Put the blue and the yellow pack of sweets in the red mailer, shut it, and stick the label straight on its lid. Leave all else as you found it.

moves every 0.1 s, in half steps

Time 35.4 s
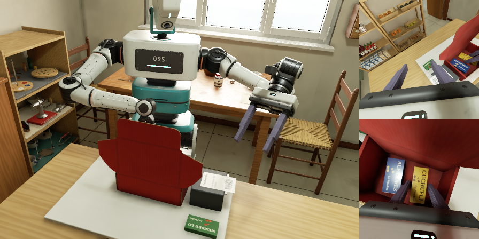C529 R477678446501594466400504508062e404611491 L556612410454567442428510568080e606613506

hold
hold
hold
R500454500 L476504500504510495493
R500410500499498498500 L451508500506522488486
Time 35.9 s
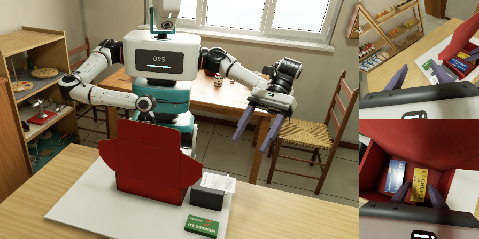C529 R477671446501594465400504508062e404609490 L552613410452569445432510572080e605612505

R501400502499492498500 L442510501507528485500
R501412504500484500500 L445510504507528485479
R500424510498474501500 L449508506507526485500
R496434512497466499494 L450508505507526485493
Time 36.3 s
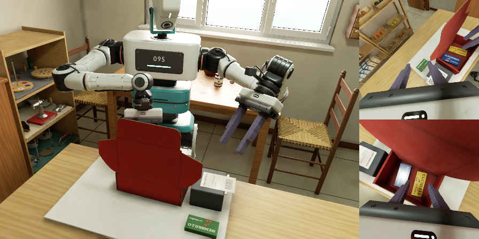C529 R477653448507593465400505493062e401599490 L541615411451577460449512585052e596609495

R488438511497464499500 L453508506506526484500
R477438509497464499489e454466517 L456508506506526484493
R467438508497462499500 L460508508504526485500
R459438507497462499495 L461508507504526485493
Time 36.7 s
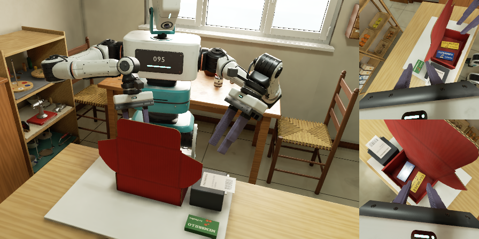C529 R471639450517592466406504465046e391593494 L531617413453584473469514594038e588605487

R449442504497462499500 L466508507505524482500
R442446501497462499495 L469510507505524482492
R434450497497464499500 L472510505505524482500
R429454493497464499495 L475510505505524482500e467462481
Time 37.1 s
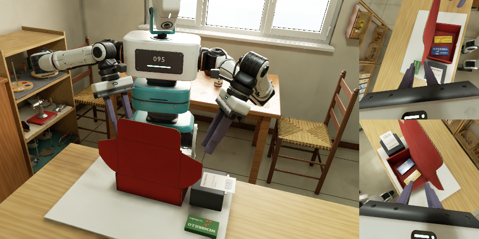C529 R458627450527591470420504440036e378590502 L524619414461591484489512599030e579600481

R429464489498462501500 L479510505504524481500e473456485
R430474487498462501494 L483510504504524481500
R437486483497462499500 L487510502505524479500e462460487
R445496480497462499500 L490510500505522479500e459458487
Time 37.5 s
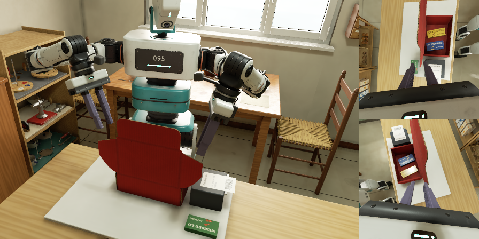C529 R443622446536591477440503420030e370590509 L521621414473596494509509599030e571591478

R455508478496462501500 L494508499504520478500e459460490
R466518475496462501500 L499508498504520478500e454466490
R478524472497462499500 L502504496504520478500e450466491
R485530471497466499500 L507504495505518479500
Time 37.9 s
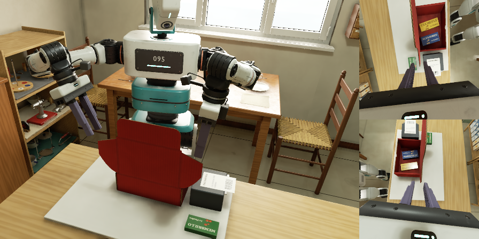C529 R437626441542590486466501406030e370593509 L521622414489599501525502597030e561583476

R492522481497480499500 L505500497503512486500
hold
R501500502498500501500
hold
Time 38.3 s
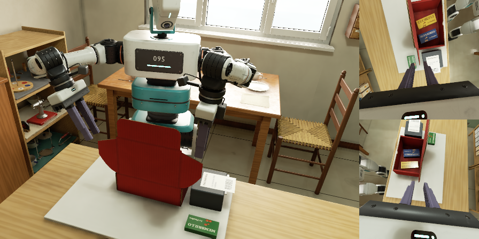C529 R436628439542590487471500404030e371595508 L521622414493600502529500596030e557581476

R503506498 L500508500
R516534491 L497538499
R529560489500498500500 L496568501
R526556492 L497562502
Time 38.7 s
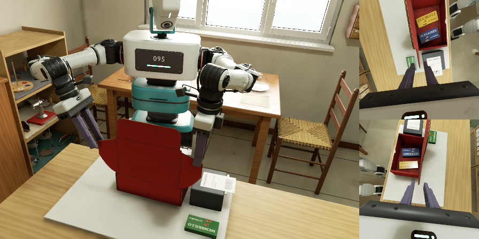C529 R439635438542590487472500404030e373598507 L520630414493600502529500596030e559586475

R517534496 L498538501
R506512498 L498514501
L498504501
R500500500
R500500500500500500470 L500500500500500500470
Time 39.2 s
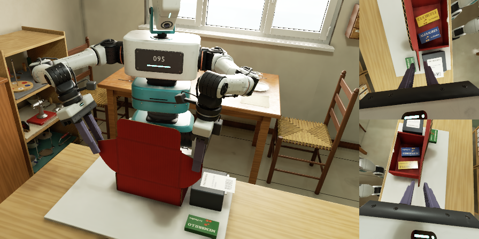C529 R442639437542590488472500404030e373600506 L520635414493600502529500596030e561589475

L500500500
R500500500
hold
hold
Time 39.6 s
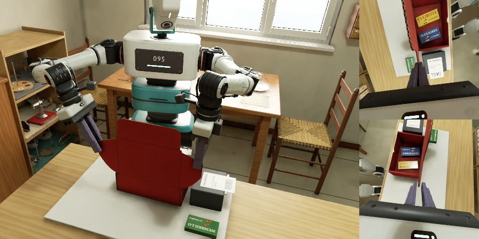C529 R441639437542590488472500404016e373600506 L520635414493600502529500596002e561589475

hold
hold
hold
R503500508498516501500 L503500508500484500500
R507500517498532501500 L504500517498468501500
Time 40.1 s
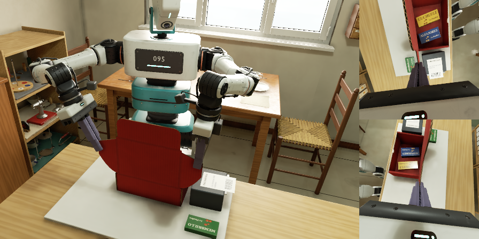C529 R442639438542590485467500405002e372600507 L520635415493600502524500597002e562589476

R510500522497538502500 L504502519497462502500
R512500521497538499500 L502502520497462502500
R511502519497536499500 L499502520497462502500
R514502520496536501500 L499502520497462502500
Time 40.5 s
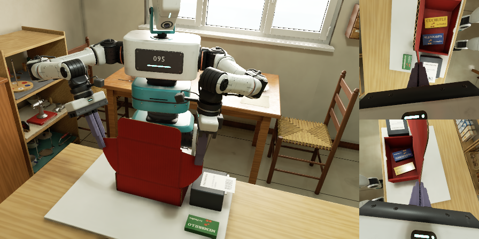C529 R444640442535589471442497419002e368600512 L521635419492600496496504600002e570592478

R515502519496536501500 L498502521498462504500
R517502517496536501500 L499504523496462505500
R517504517494536499500 L496504522496462505500
R519504516494538499500 L496504522496462505500
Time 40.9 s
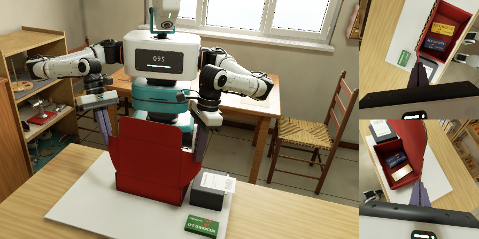C529 R447640447525587458422493438002e367599512 L521636424491599490468507594002e577595480

R520504515494536499500 L495504521495462506500
R520506515492536498500 L495506521495464506500
R522506514492536498500 L492506520495464506500
R522506511493536497500 L492506520495464506500
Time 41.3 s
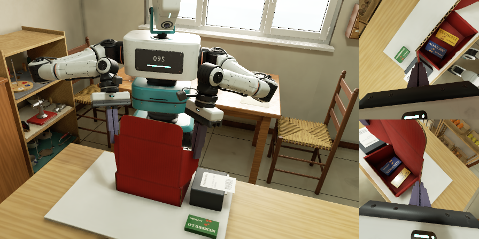C529 R451641450513584447407491463002e372600507 L519637429491598483443509582002e581597483

R521506510492534496500 L491506518494464509500
R521508510491534497500 L491506518494464509500
R523508508491534497500 L490506517494464509500
R525508507491534494500e557502463 L490508517494464512500
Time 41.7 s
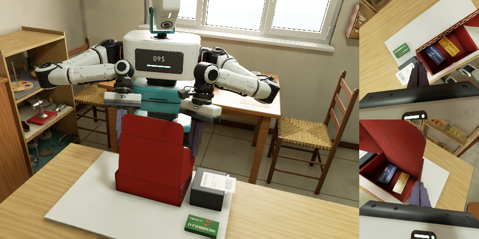C529 R456643452500579439401492490002e382602500 L517638433490596475422508562002e585599484

R523508506491534494500e555484464 L490508517494464512500
R523510506491534494500e557472466 L489508515494464512500
R522510504490534492500e559468469 L487510514494466512500
R522510504488532494500e563462471 L487510514492466513500
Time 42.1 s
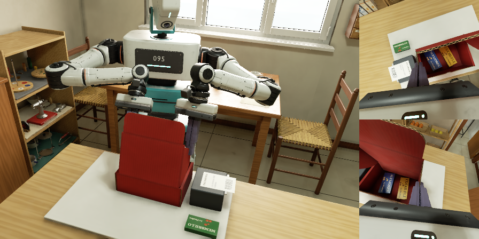C529 R460644453486574434402497518002e395597492 L514640436490594468408503539002e586602486

R521514505482528495500e562472474 L491514516486472515500
R518520509477520499500e563484478 L495520518479478515500e534520525
R514526513471510503500e563484483 L501524519473488514500
R507528514470502509500e563480486 L506528520468498510516
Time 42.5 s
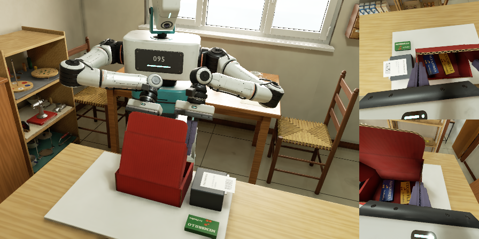C529 R464648455475560424406502533002e410592487 L513643440486586451403497524002e593606491

R501530516472494512500e566476490 L510532518467506506500
R497530514476490514500e566476493 L510530515470510502500
R497518509487492509500e542484498 L506518508483508500500
L501506504
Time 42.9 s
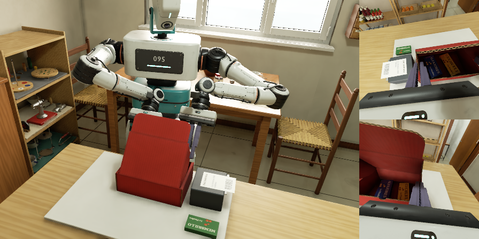C529 R464654457475542413404500528002e423588486 L515649443480573434404500529018e601612500

R498504501
hold
hold
hold
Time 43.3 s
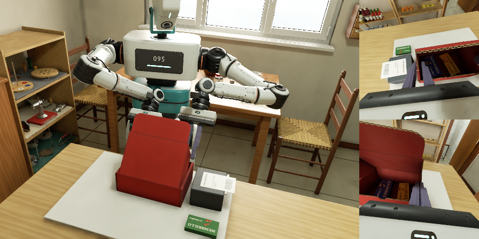C529 R463654457474542413404499528002e423588486 L515649443480573435404500529018e601611500

L509468523506500498500
L516436545512500496500
L511418551517500493500
L500414549522500492500
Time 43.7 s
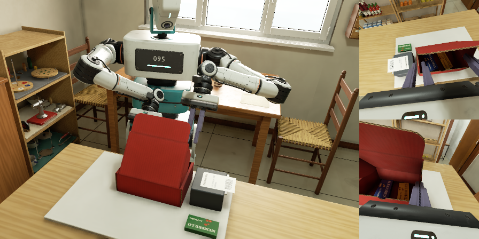C529 R463654457474542413404499528002e423588486 L517635452483580442404500529018e601605498

L481412543522500492500e454440447
Re497498499 L463414535520500494500e441416446
L444422524518500495500e433396452
L431434509515500494500e427396461
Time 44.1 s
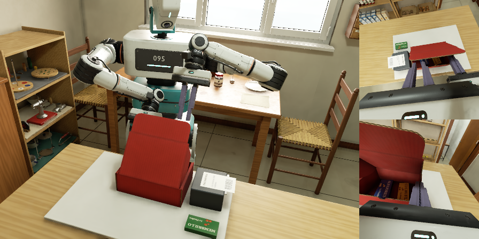C529 R463654457474542413404499528002e423588486 L508618458486588454404500530018e589588487

L423456483515500494500e422414469
L426482464515500497500e427446475
L453516474512500499500e454486483
L482540498507500500500
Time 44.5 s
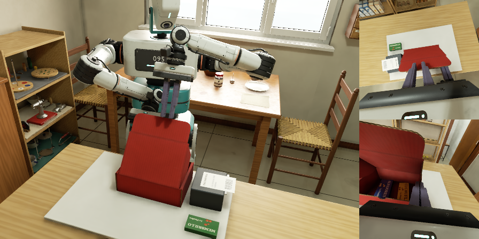C529 R463654457474542413404499528002e423588486 L495616453489592463404500529018e575575482

L501550519
L508552529497500502500
L508558526494500502500
L507566517496500501500
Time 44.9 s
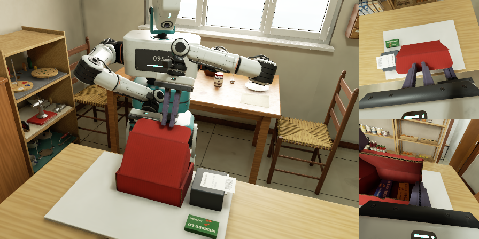C529 R463654457474541413404499528002e423588486 L496628458488591460404500529018e577581481

L502568503496500501500
L498566490496500501500
L493558473494500502500
L491546470494502502500
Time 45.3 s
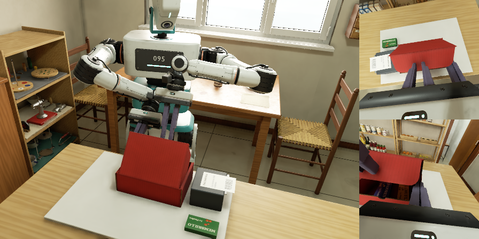C529 R463654457474542413404499528002e423588486 L495640455487589456404500529018e578588481

L498508494494500502500
R501500502502500499525 L509474523496500501500
L510466525497500502500
L506478513497500502500
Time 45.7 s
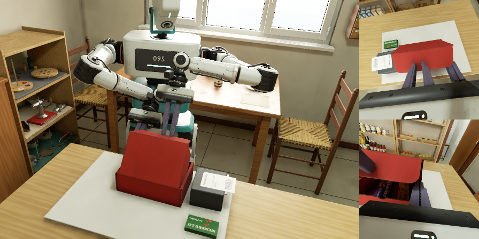C529 R463654457474542413404499528002e423588486 L496636458485587453404500529018e580587482

L502492503
R502500506503500498500
R510490532514500495500e504474502
R517480556526502492500e509448506
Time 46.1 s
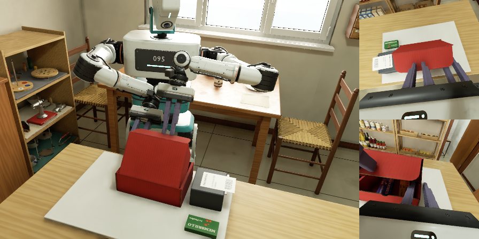C529 R465652462475549416404500528027e423586486 L496635458485587452404500529018e580587482

R507482559532502490500e487440509 L500498500
R485490542534502489500e454442515
R461498517534502489500e418444523
R448502495532502490500e390460530
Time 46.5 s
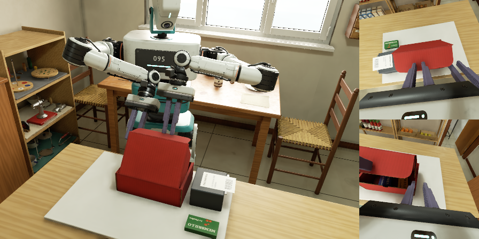C529 R460651469479569431404500529027e414573489 L496635459485587452404500529018e580587482

R447498466532500490500e376486539
R452494441532500490500e381504543
R458490425532500490500
R469488420532500490500
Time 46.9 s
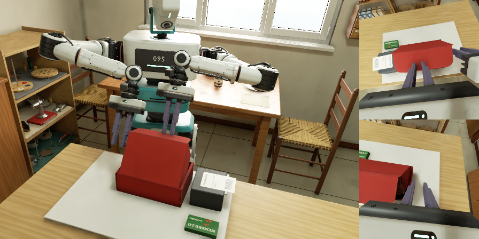C529 R450649456484586451405500530027e390572497 L496635459485587452404500529018e580587482

R479482417529500489500
R489482418528500491500
R516488425526498492500
R546496436523498494500
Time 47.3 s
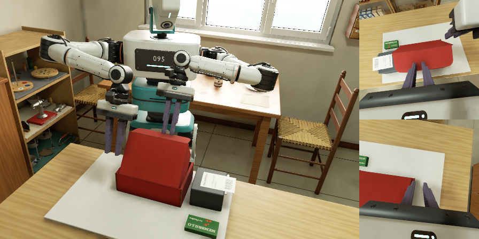C529 R452646439491595470404500529027e390574497 L496635459485587452404500529018e580587482

R570504449518500495500
R584510459515500494500
R592518471512500496500
R590520482509500496500
